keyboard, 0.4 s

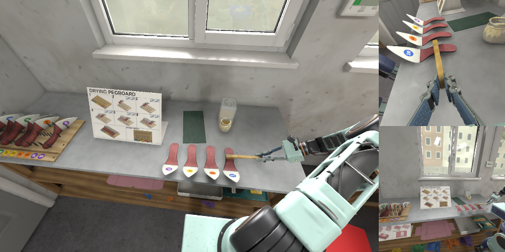R 369 719 410, -79 60 10, 7 -8 99, 13. Base. Head 6 49. Camera 763, 0 75 66, 100 0 0

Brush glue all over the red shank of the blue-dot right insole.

> a1 f3 x4
